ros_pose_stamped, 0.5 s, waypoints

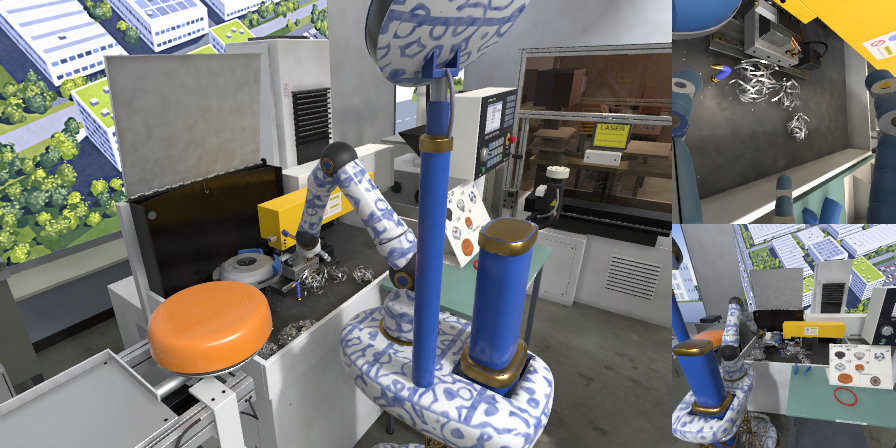R 583 -174 285, 56 -59 -58, -43 -81 40, 142, tips 0 -82 147, 71 41 147, -71 41 147. Base. Camera -376 817 947, 59 -71 -38, -78 -63 -4
pose: {position: {x: 0.5827, y: -0.1737, z: 0.2854}, orientation: {x: 0.880, y: -0.129, z: 0.360, w: 0.281}}
gripper: {position: 0.1421}
thumb: {thumb_x: 0.0000, thumb_y: -0.0820, thumb_z: 0.1466}
index: {index_x: 0.0707, index_y: 0.0410, index_z: 0.1470}
middle: {middle_x: -0.0709, middle_y: 0.0412, middle_z: 0.1467}
base: {forward: 0.0000, left: 0.0000, turn_left: 0.000}

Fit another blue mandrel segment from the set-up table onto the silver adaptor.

pose: {position: {x: 0.4941, y: -0.3368, z: 0.2646}, orientation: {x: 0.812, y: -0.348, z: 0.277, w: 0.377}}
thumb: {thumb_x: 0.0000, thumb_y: -0.0811, thumb_z: 0.1469}
index: {index_x: 0.0707, index_y: 0.0409, index_z: 0.1470}
middle: {middle_x: -0.0711, middle_y: 0.0415, middle_z: 0.1466}
base: {forward: 0.0001, left: 0.0000, turn_left: 0.000}
